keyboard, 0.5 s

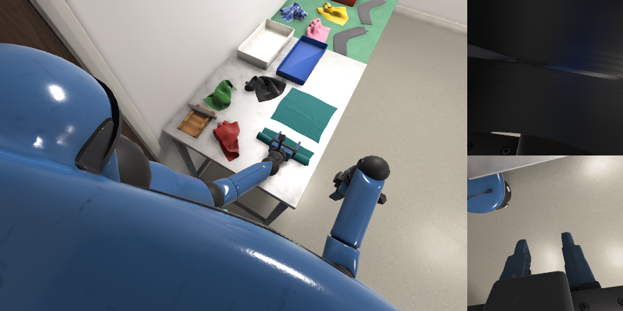R 384 760 222, 0 100 0, 55 0 83, 40. L 255 837 492, 52 38 77, -83 0 56, 88. Base. Head 30 64. Camera 861, 0 90 44, 100 0 0

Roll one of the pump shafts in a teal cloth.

L> a19 r12 s28
